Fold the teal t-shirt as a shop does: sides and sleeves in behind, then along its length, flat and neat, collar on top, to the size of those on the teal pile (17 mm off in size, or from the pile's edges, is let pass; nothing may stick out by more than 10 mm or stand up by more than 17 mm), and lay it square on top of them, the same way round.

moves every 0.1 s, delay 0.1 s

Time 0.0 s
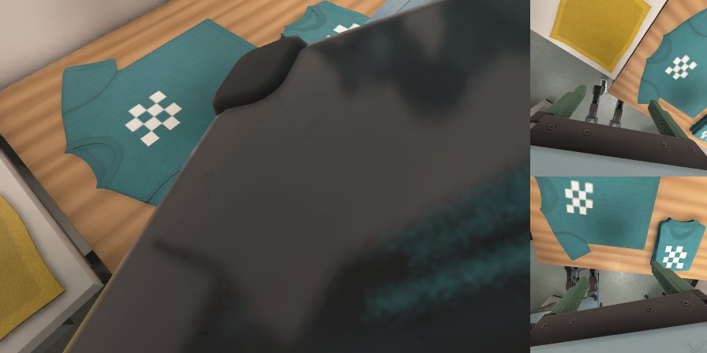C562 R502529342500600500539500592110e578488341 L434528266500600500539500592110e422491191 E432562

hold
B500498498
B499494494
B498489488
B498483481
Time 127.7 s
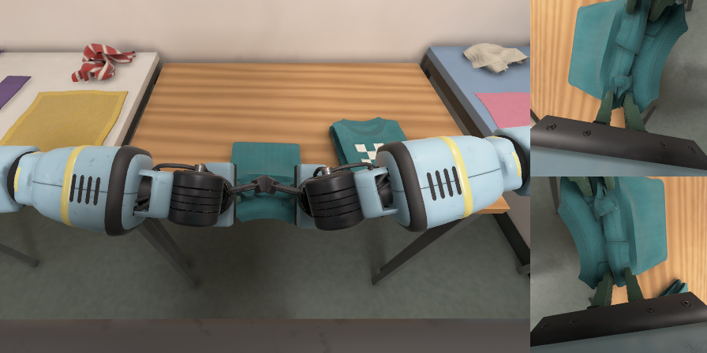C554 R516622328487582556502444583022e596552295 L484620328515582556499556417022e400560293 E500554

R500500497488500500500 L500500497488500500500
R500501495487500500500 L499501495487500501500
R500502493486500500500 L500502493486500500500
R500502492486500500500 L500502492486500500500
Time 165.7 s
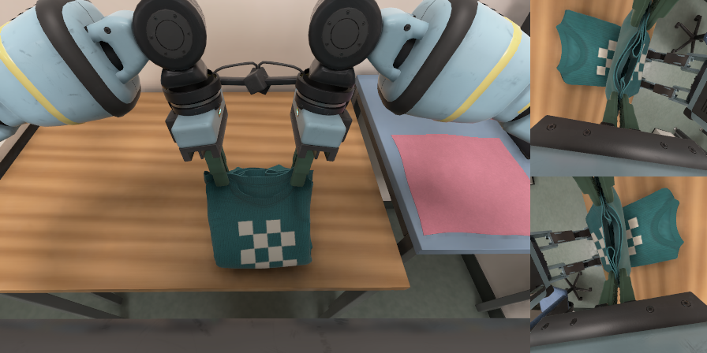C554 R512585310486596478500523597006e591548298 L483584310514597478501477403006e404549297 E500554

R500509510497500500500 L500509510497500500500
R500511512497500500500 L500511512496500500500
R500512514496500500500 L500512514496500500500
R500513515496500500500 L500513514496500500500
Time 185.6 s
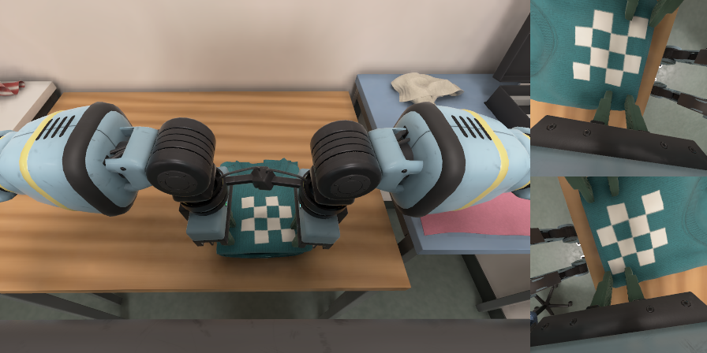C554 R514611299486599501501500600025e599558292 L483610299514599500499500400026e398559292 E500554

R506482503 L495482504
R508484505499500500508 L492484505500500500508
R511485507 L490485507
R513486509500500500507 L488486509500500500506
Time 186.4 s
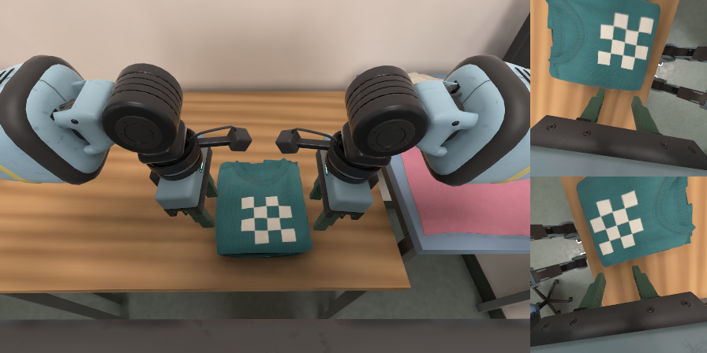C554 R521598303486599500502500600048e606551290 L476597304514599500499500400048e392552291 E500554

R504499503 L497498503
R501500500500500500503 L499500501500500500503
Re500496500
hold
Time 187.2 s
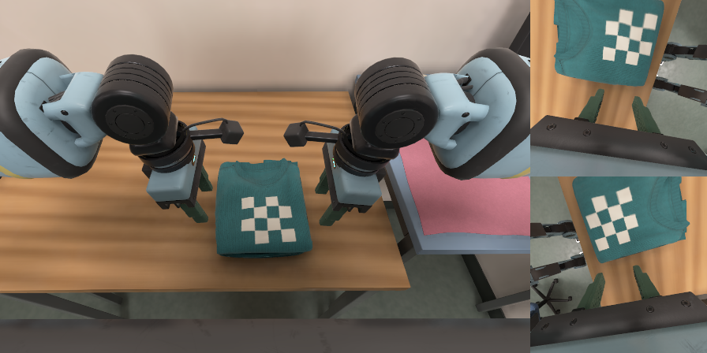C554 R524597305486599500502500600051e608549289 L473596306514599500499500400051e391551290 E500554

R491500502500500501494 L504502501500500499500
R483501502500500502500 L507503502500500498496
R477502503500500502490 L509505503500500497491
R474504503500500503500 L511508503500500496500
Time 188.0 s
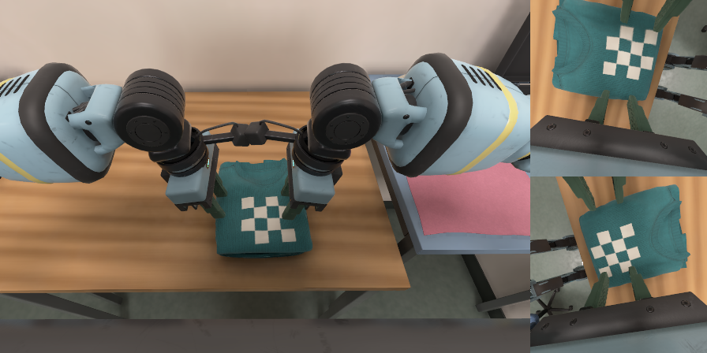C554 R507600308479598500502500600031e596553295 L480601308523597500499500400030e393554291 E500554

R484512502500500504500 L505514500500500497500
R488515501500500503500 L503516500
R490519500 L502518500
R493522500 L502517500
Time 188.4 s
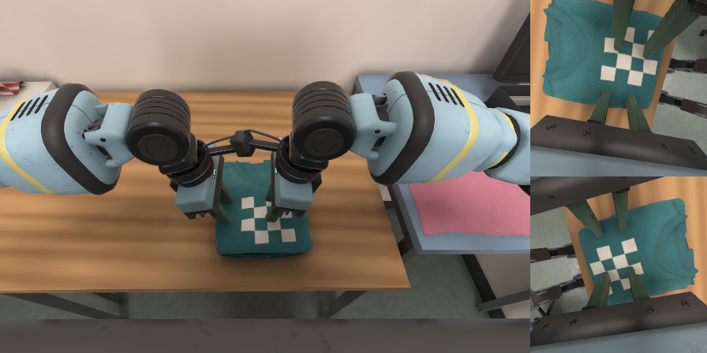C554 R501605308475597500502500600031e592557296 L482607309526597500499500400030e393559290 E500554

R495522500e497509499 L501515500
R497517500e499506499 L500511500
R499512500501500500497 L500508500
hold
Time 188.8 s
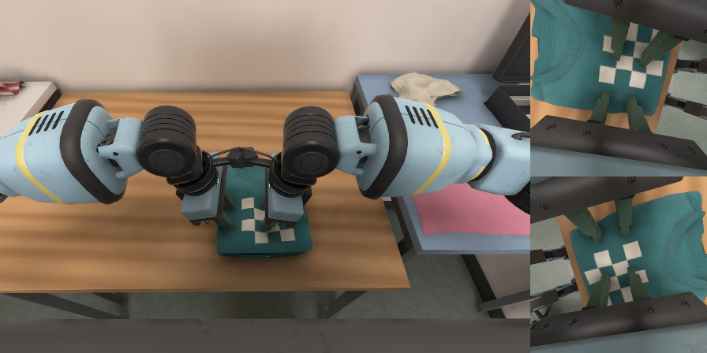C554 R499614308474597500501500600031e590562295 L483613309526597500499500400030e394562289 E500554

R500503500500500500490 L500504499
hold
R501503500499500500509
hold
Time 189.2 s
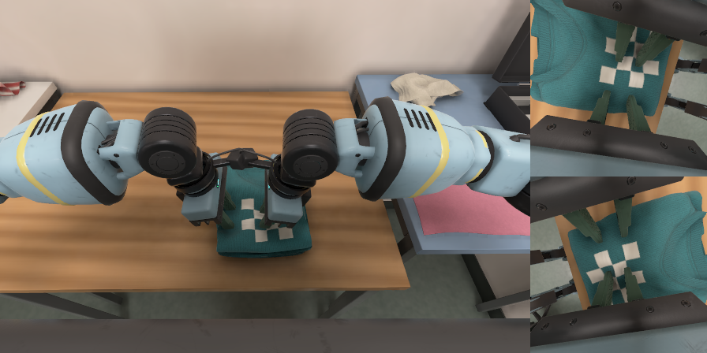C554 R499615309474597501501499600021e590562295 L483613309526597500499501400030e394562289 E500554

hold
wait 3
R500500500 L500501500
R501498500 L500499500
R501494500 L501495499
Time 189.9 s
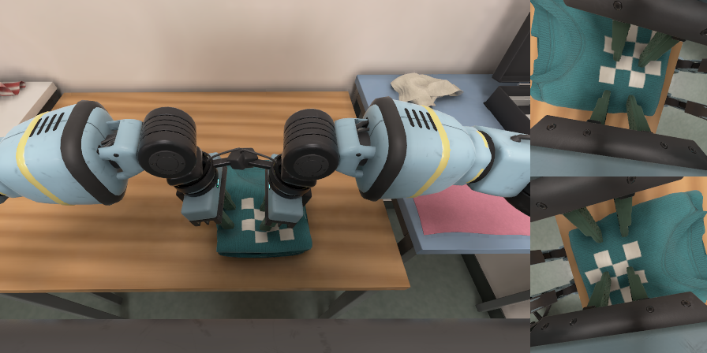C554 R499615308474597501501500600030e590562295 L483613309526597500499501400030e393562289 E500554

R501489499 L501490499
R502487498 L501487498
R502488498 L502488498
R503491497 L504491497
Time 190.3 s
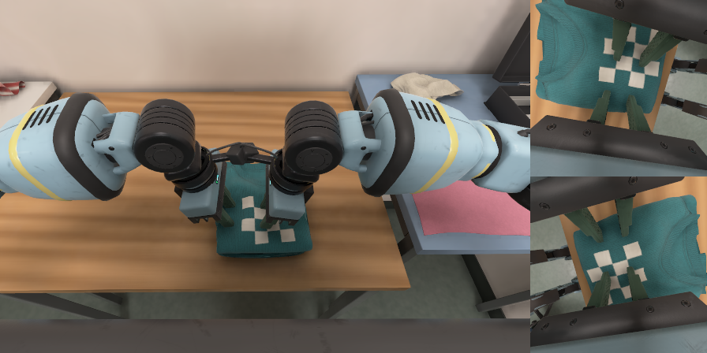C554 R499611308474597501501500600030e590560295 L483609308526597500499500400030e394561290 E500554

R505495495 L505495496
R509498492 L508497493
R511499490 L511498490
R512500489 L512499489
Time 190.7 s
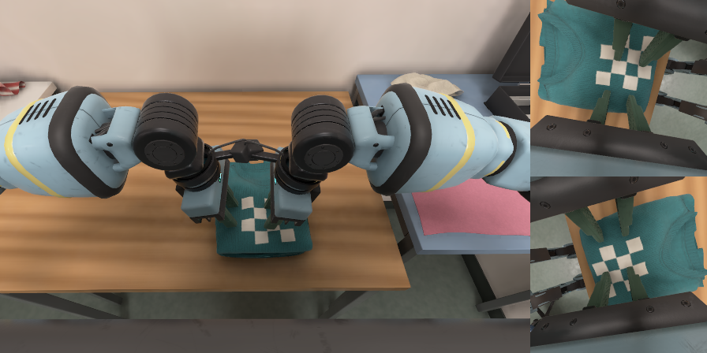C554 R501608306474597500502500600030e593559295 L485607307526597500499500400030e395560291 E500554

R511500490 L511500490
R508502493 L508502493
R505504496 L505504495
R502508497 L503508497
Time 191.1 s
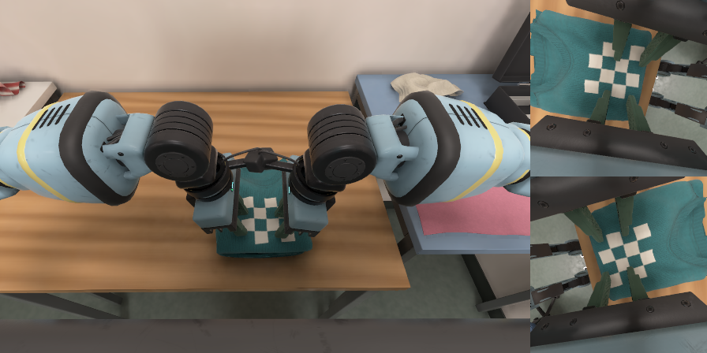C554 R506608302474597501502500600030e597559293 L490606302526597500499500400030e399561293 E500554

R501512498 L502512498
R501514499 L501514498e500504499
R501513500 L501513499
R501510500 L500510500
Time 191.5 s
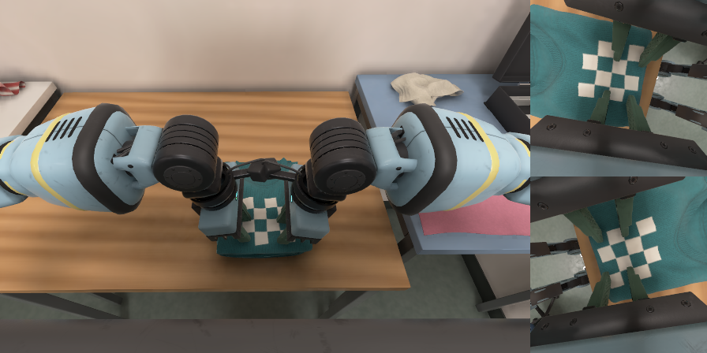C554 R507613301474597500501500600030e598562292 L491611301526597500499500400030e400563292 E500554

R500507500 L500507500
hold
hold
hold
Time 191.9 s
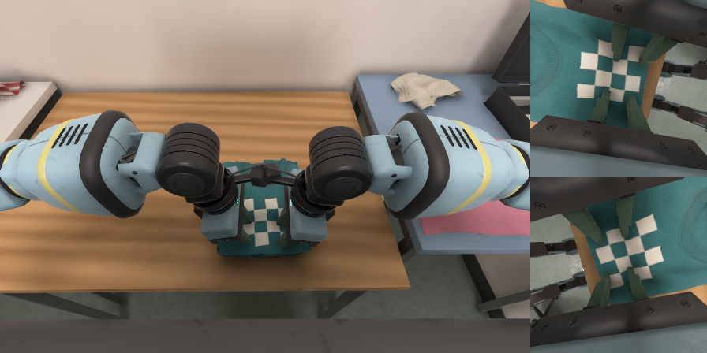C554 R507615301474597501502500600030e599563291 L491613301526597500499501400030e400563292 E500554

hold
R501500500 L500501499
R501496500 L499497500
R501490500500500499500e500491503 L499491500
R502484500e500488503 L498485500500500501500
R502482500500500499500e500487503 L498482501500500502500
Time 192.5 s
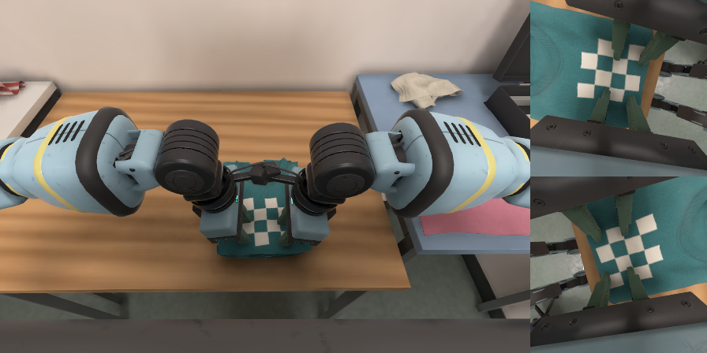C554 R507613301474597501502500600030e599561291 L491611301526597500499500400030e400562292 E500554

R504482501500500498506 L497482501500501502506
R506484501500500497500 L494484502500500502500
R508485502500500497504 L490485503500500503505
R512486503500500497500 L488486504500500503500
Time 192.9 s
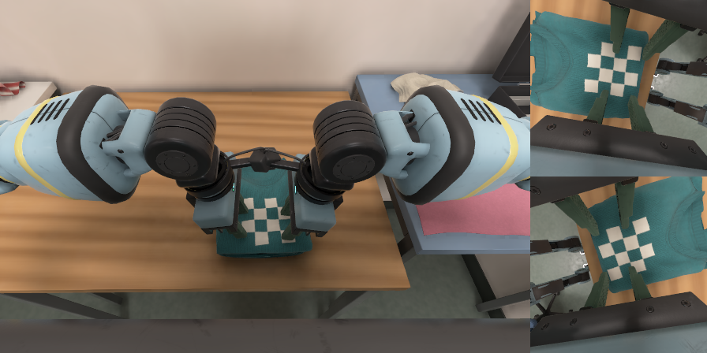C554 R509605301477597501502500600036e599556293 L489604302523597500498501400036e399558293 E500554

R515487505500500497505 L485487505500500504504
R518490506500500496500 L482490506499500504500
R520491506499500496504 L479491507500500503504
R519493506500500497500 L480494507500500503500
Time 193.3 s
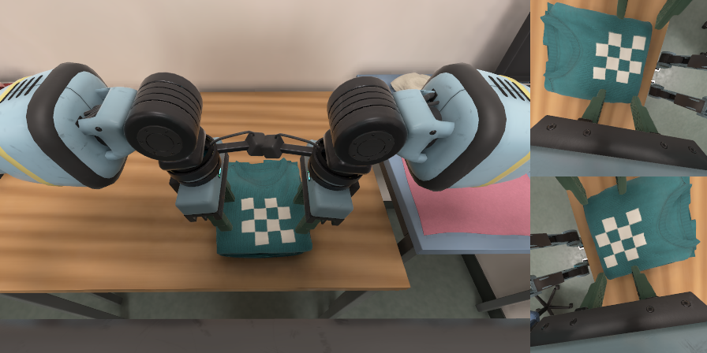C554 R515600303482598501502500600045e602552292 L482598304518598500498500400045e397554293 E500554

R518495506500500498500 L481496505500500503500
R514497504500500498500 L486498504
R509499503 L491498503500500501500
R504500501 L495499502
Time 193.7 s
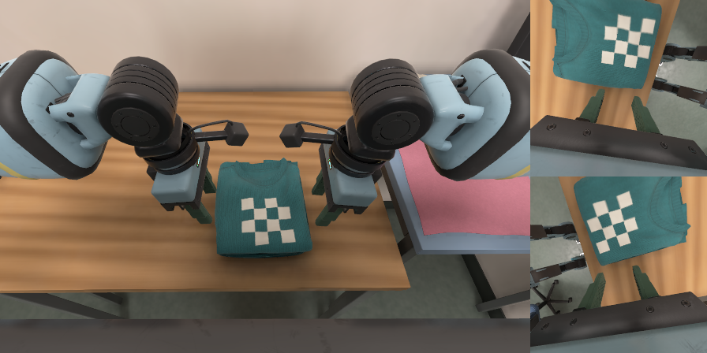C554 R523597305485599500502500600049e607550289 L475596306515599500498500400049e391552290 E500554

hold
R500500500
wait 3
L498502501500500499504
L495503502500500497511
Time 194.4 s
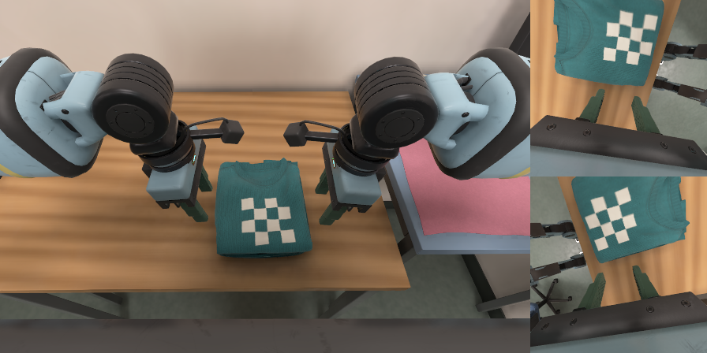C554 R524597306486599500502500600049e607550289 L473596306514599500498500400049e391551290 E500554

L491505504500500495500
L488506506500500492509
L487508507500500491500
L486510507500500490508
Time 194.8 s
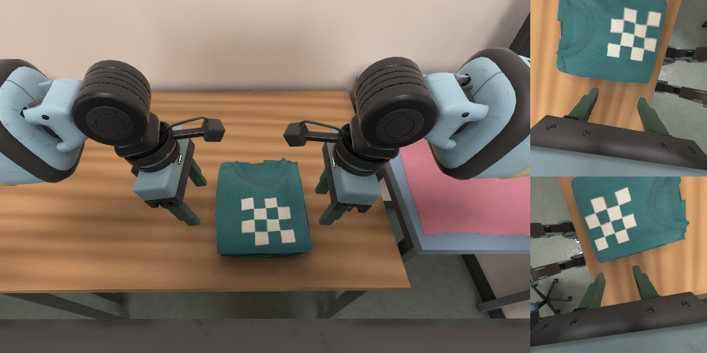C554 R524597306486599500502500600049e607550289 L469598309523597500498500400069e385554285 E500554

L487511507500500490500
L487511507500500489509
L489511507500500489500
L491511507500500489506
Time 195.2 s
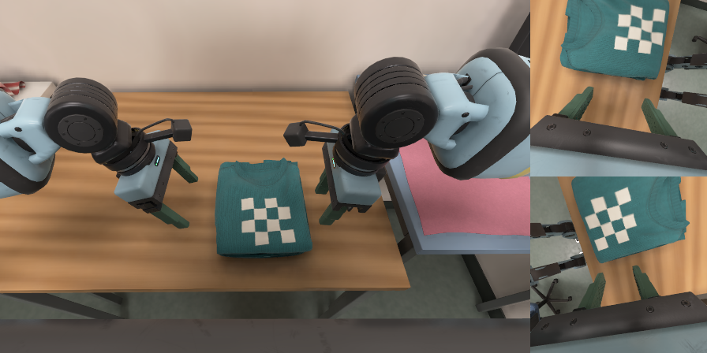C554 R524597306486599500502500600049e607550289 L464603312538592499498500400086e376557276 E500554

L493512506500500489500
L493512506500500488506e488505483
L493513506500500487500
L494513505500500487506
